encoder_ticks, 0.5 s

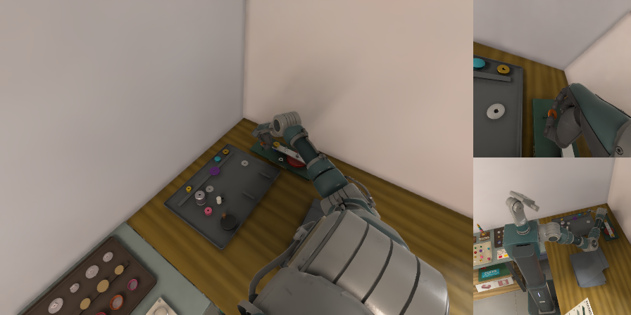R joints 2 46 20 75 42 -57 -1, 476 -597 47, 2 -1 -100, 91 -41 2, 7, tips 17 31 106, 18 62 108, 6 45 63, -10 43 56, -22 42 51. Torso joints 763. Base. Head -46 48. Camera 107 -63 682, 47 -48 -75, -72 -70 0
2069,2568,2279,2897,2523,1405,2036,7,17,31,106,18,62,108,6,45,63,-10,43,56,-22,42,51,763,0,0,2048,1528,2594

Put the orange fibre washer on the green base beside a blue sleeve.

2069,2566,2277,2893,2522,1410,2034,0,18,42,101,20,49,101,6,45,63,-10,42,56,-21,41,51,763,0,0,2048,1529,2594
